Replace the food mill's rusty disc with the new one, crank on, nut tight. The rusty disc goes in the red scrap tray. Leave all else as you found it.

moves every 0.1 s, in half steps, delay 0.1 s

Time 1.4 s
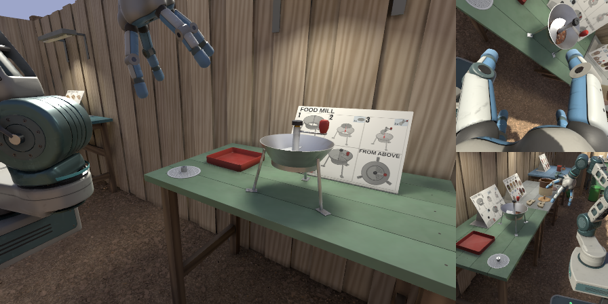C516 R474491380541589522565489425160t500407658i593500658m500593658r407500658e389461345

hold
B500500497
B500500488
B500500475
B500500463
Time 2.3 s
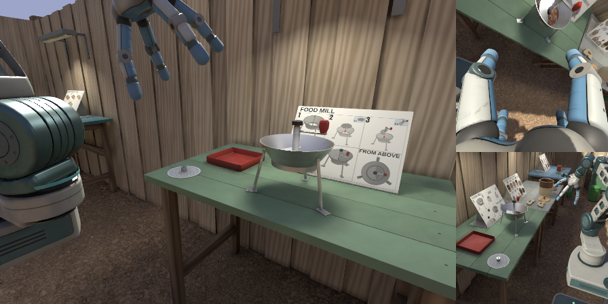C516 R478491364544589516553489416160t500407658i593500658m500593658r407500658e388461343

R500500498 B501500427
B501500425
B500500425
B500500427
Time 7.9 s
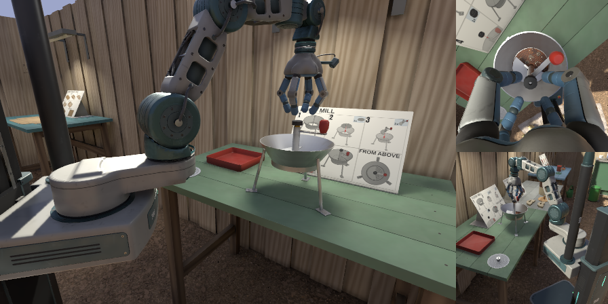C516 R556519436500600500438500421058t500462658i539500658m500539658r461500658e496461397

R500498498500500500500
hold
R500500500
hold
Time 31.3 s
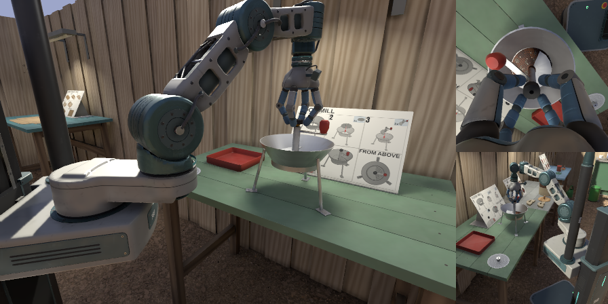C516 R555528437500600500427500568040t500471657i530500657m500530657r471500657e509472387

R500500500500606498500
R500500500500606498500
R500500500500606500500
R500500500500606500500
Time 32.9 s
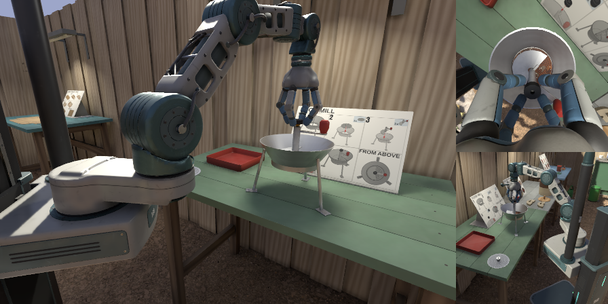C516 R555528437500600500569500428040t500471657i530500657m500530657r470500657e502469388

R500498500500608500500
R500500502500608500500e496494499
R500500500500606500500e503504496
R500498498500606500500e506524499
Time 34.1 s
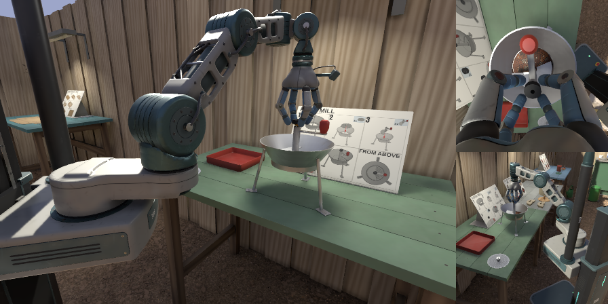C516 R555528437500600501400500493040t500471657i530500657m500530657r470500657e502473401

hold
hold
hold
R500500498500496500500t500504500i495500500m500495500r505500500
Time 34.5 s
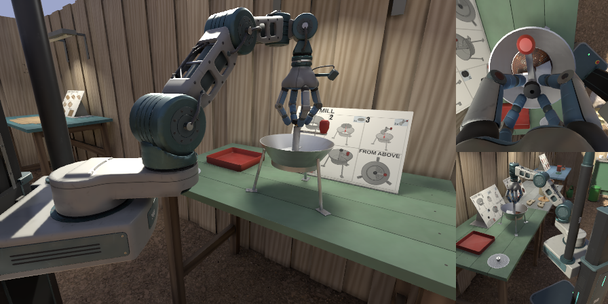C516 R555528437500600500400500495040t500471657i530500657m500530657r470500657e502472401

R500500500500492500500
R500500500500486500500t500504500i495500500m500495500r505500500e501500508
R500500500500472500500t500504500i495500500m500495500r505500500
R500500502500440500500t500504500i495500500m500495500r505500500
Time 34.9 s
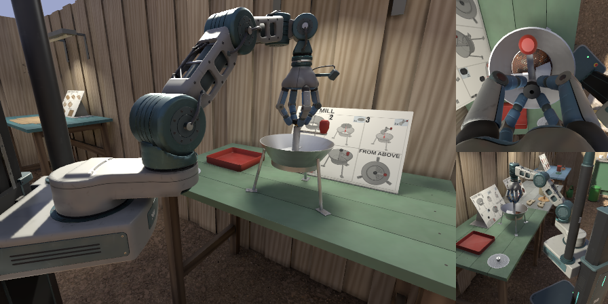C516 R555528437500600500401500489032t500474657i526500657m500525657r474500657e502472402

R498500500500408500500t500504498i492500497m500493497r507500497
R500500500500394500500t500513494i478500489m500479489r520500490
R500500500500392500500t500521488i467500479m500468480r532500480
R500500500500392500500t500522487i465500477m500466478r534500478
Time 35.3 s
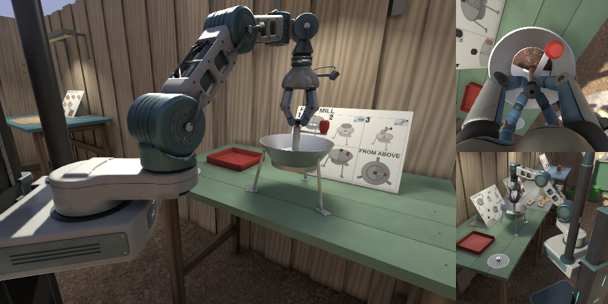C516 R555528437500600500424500435028t500476657i524500658m500523657r477500657e502472398

R500498500502392500500
R500498500502392502500
R500498500502390500500t500521489
R500498500502392500500
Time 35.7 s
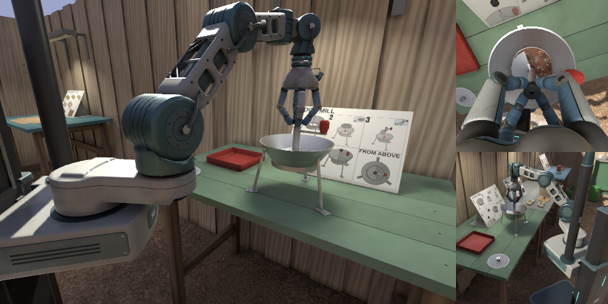C516 R555528437500600500494500400026t500477656i523500657m500522657r478500657e502472393

R500498500502392500500
R500498502500392502500
R500498502500392500500
R500498502500392500500
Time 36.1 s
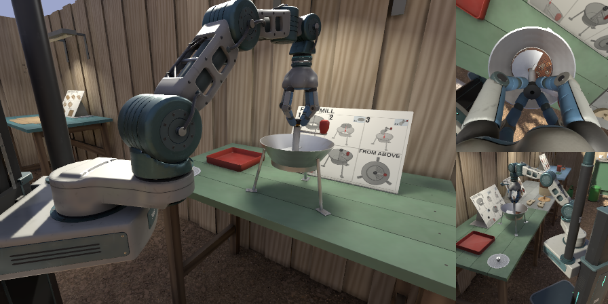C516 R555528437500600500568500427026t500477656i523500657m500522657r478500657e502471389

R500498502500392502500e506500497
R500498502500392502500e502492498
R498498502500392500500e500492500
R498498502500390500500
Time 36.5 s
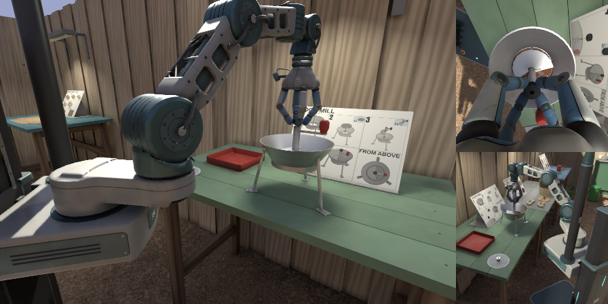C516 R555528437500600500600500499026t500477656i523500657m500522657r478500657e503469387

R498500502500390500500
R498500502500392500500
R498500502500392500500
R498500502500392500500
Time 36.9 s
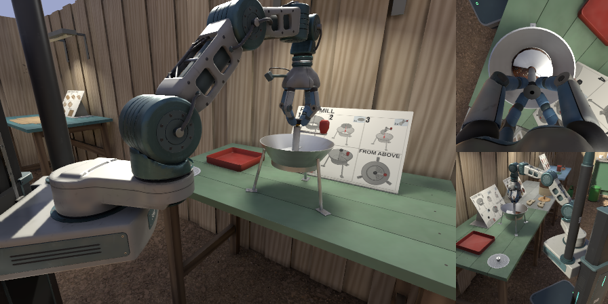C516 R555528437500600500569500572026t500477656i523500657m500522657r478500657e505472386

R498500500500392500500
R498500500500392500500
R498500500500392500500
R498500500498392502500
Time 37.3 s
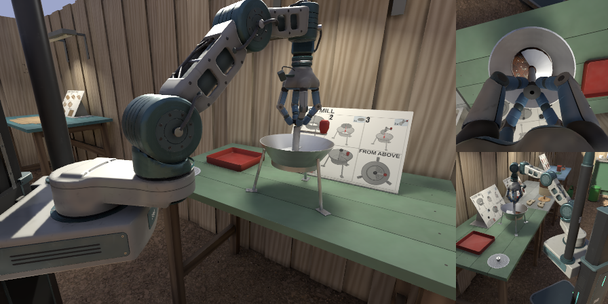C516 R555528437500600500495500600026t500477656i523500657m500522657r478500657e508472386

R498500500498392500500
R498500500500392500500
R498500500500392500500
R500500500498392500500
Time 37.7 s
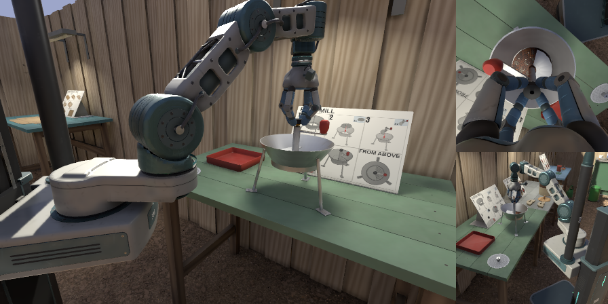C516 R555528437500600501424500565026t500477656i523500657m500522657r478500657e510472388

R500500500498392500500
R500500500500392500500
R500498500500396500500
R500492500500420500500
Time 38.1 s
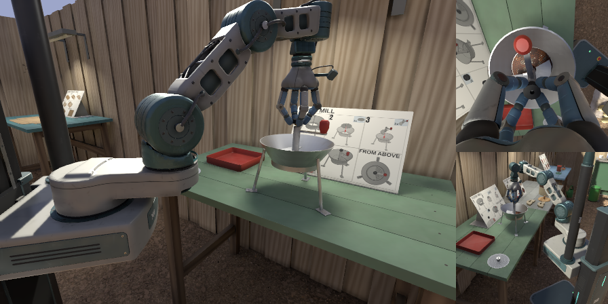C516 R555528437500600500400500490026t500477656i523500657m500522657r478500657e511472391

R500488500500450500500
R498490500500476500500
Rt500520490i465500477m501466478
Rt500518491i468500480m501469481r530500481
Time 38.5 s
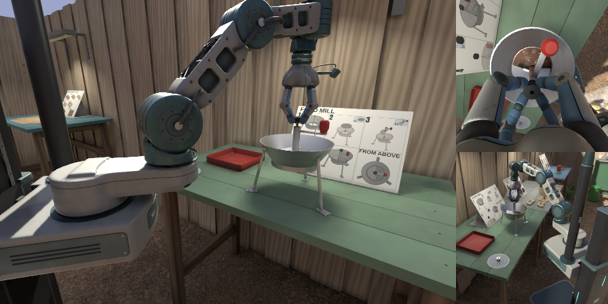C516 R555526437500600500413500450026t500477656i523500657m500522657r478500657e510470393

Rt500513494i475500486m501476486r523500487
Rm501476486
Ri474500485m501476486e497498492
Rm501476486e496498485
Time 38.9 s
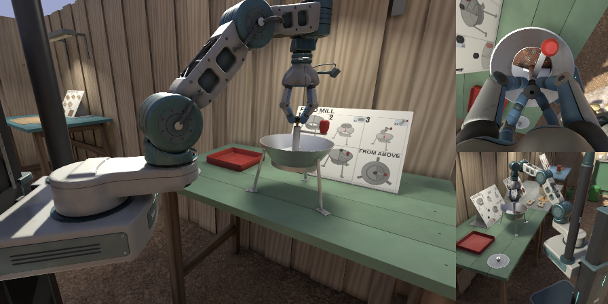C516 R555526437500600500413500450027t500477656i523500657m500522657r478500657e510470393

Rm501476486e494498481
R502498500500500500500m501476486e492498481
Rt500515493i472500484m501474485r525500485e492500483
Rt500517492i469500481m501471482r529500483
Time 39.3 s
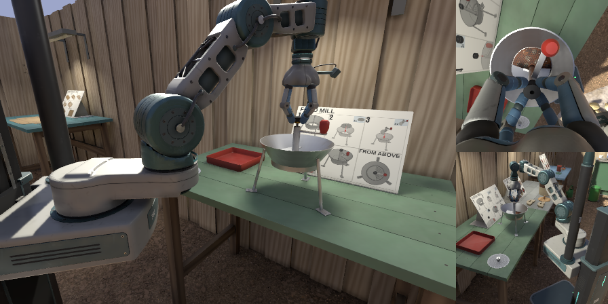C516 R555526437500600500413500450027t500477656i523500657m500522657r478500657e509470390

R500500500t500516492i471500482m501472483r527500484e491502489
R500498500500502500500t500513494i474500485m501476486r524500487e487498490
R498484500500512500500m501476486
R498468502500522498500m501476486
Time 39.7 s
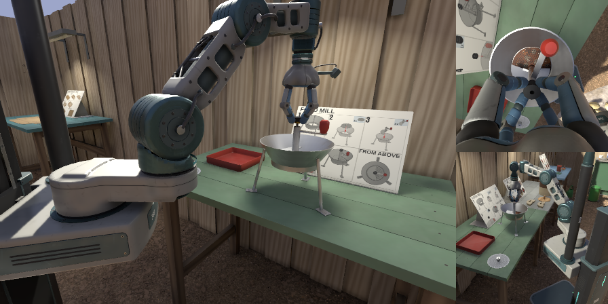C516 R555526437499600500413499451027t500477656i523500657m500522657r478500657e507470387

R487460508500524498500m501476486
R474458515500522500500t500516493i471500483m501472484r527500485
R454474528500520500500t500518491i468500479m501469481r530500481
R436496540498520500500t500520489i465500476m501466478r533500478e485502494
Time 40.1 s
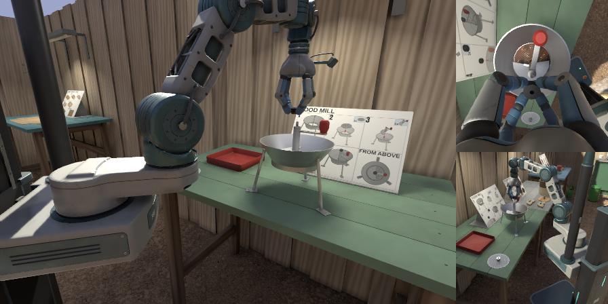C516 R551519439500600501406500467027t500477656i523500657m500522657r478500657e499462391

R430516539498522500500i465500477m501466479r533500479e507528481
R425536537500524500500t500520490m501466478e504538484
R418552544502524500500m501466478
R418560544502522502500m501466478
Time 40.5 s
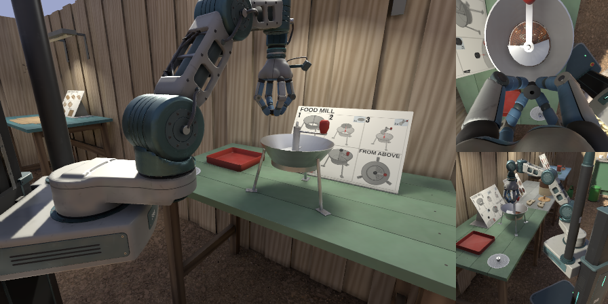C516 R535523448501600500401501483026t500477656i523500657m500522657r478500657e498466389

R422566538500524502500m502466478
R424570539500524502500m502466478
R427574537502524502500m502466478
R433576532502524500500m502466478
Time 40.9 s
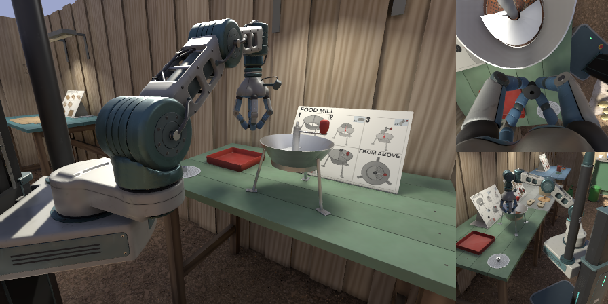C516 R519537456500600499400500501026t500477656i523500657m500522657r478500657e494479391

R442582529500524500500m502466478
R448588526500524502500m502466478
R455594520502526502500m502466478
R462598515502526500500m502466478
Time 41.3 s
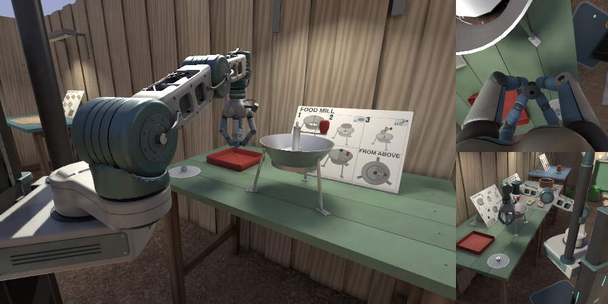C516 R507555462500600499402500519026t500477656i523500657m500522657r478500657e487496395

R470600510500528500500m502466478
R477602509500528500500m502466478
R485588504500522500500m502466478
R494566501502514500500m502466478
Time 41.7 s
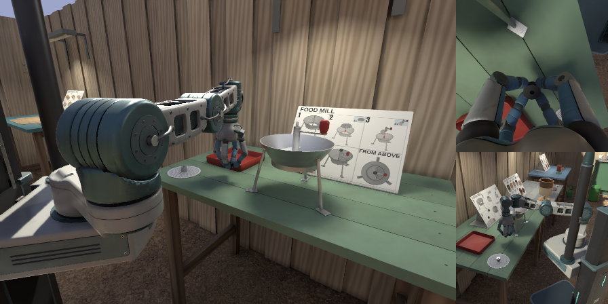C516 R501576464500600499408500539026t500477656i523500657m500522657r478500657e483517396

R498552500502508500500t500517492i469500480m502470481r529500482
R500542500500506500500t500512495i474500485m502476486r524500487e470510498
R500530500m502476486e472492496
R498512498t500514494i472500484m502474485r525500486e488498498
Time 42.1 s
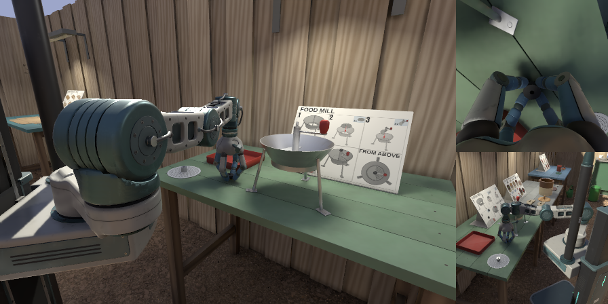C516 R500587465499600500411499545027t500476656i523500657m500522657r478500657e480525396

Rt500513494i474500485m502476487r524500487e494502497
Rt500514494i472500484m502474486r525500486
R500502500t500517492i469500481m502471483r528499483
Rt500518491i467500479m502469481r530499481
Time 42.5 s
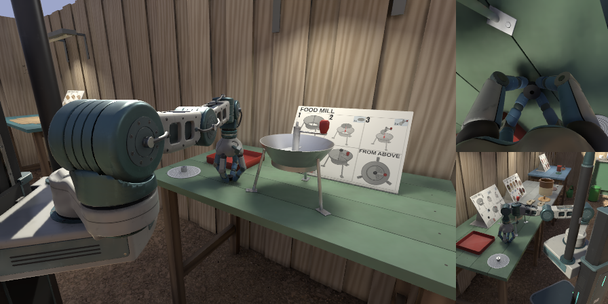C516 R500588464500600500411500545027t500476656i523500657m500522657r478500657e479525396

Rt500509497i483500492m501484493r515500493
R500500500t500499500i501500500m500501500r499500500e498492500
R500498500t500497500i503500500m500502500r497500500e498484498
R500496500t500496500i504500500m500504500r496500500
R500484502t500493500i507500500m500508500r492500500e498474500
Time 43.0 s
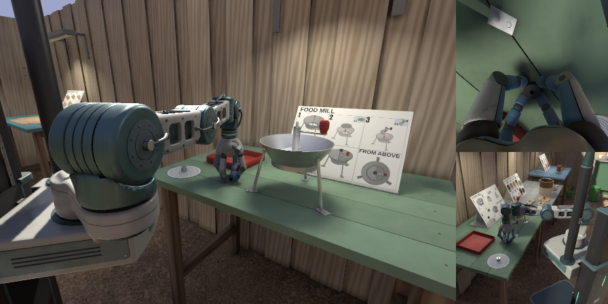C516 R500588464500600500411500545031t500475657i525500657m500524657r476500657e479524396

R500466500t500493500i507500500m500508500r492500500e494460499
R500432498500506498500t500496500i505500500e498436498
R503408496500514500500e503418496
R511396493500524500500t500500501
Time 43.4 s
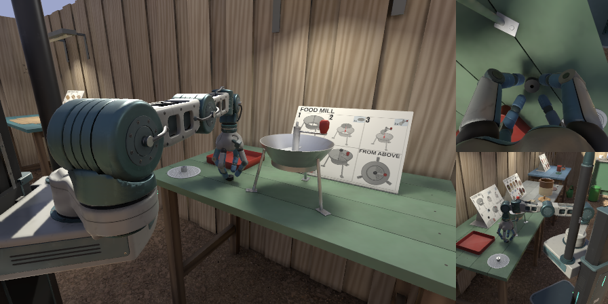C516 R500580464500600500411500546046t500467657i532500657m500532657r468500657e478515396

R520394488500528500500
R526398483498530500500
R537400479498532500500
R546406476500530500500
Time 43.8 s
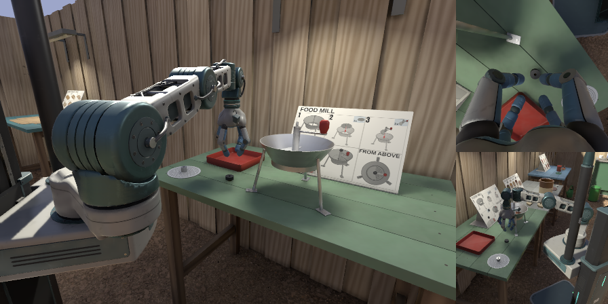C516 R504558462500600500422500563047t500467658i533500657m500533657r467500657e480501394

R554410471500530500500
R561418466498530500500
R569426465498530500500
R575434463500528500500
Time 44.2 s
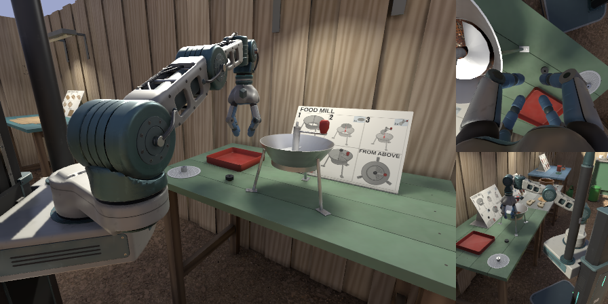C516 R515538456500600500438500579047t500467658i533500657m500533657r467500657e486490392

R580440460500528500500
R584448459500530500500
R590454457500530500500
R590466457500530500500e508356483
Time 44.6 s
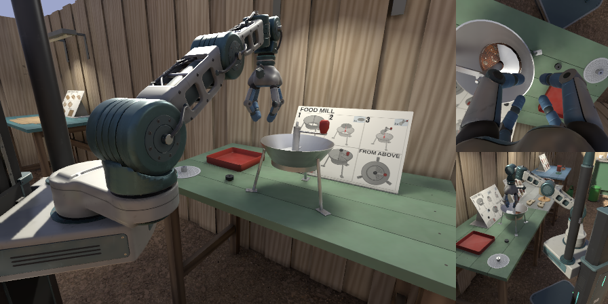C516 R532525448500600500457500590047t500467658i533500657m500533657r467500657e496485390

R591480455498532500500e487338504
R581506452498536498500e491392507
R567536452497536496500e507472495
R538566469499522496500e519536480
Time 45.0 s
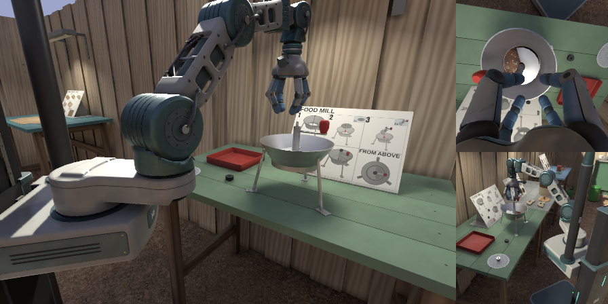C516 R550520441499600501477499597047t500467658i533500657m500533657r467500657e500468391

R511586489500508498500e519574478
R498586502
R498572502
R498546500
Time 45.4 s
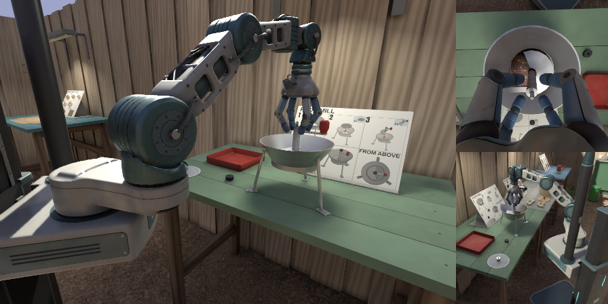C516 R555536437500600500487500599047t500467658i533500657m500533657r467500657e504480388

hold
hold
hold
R500500500
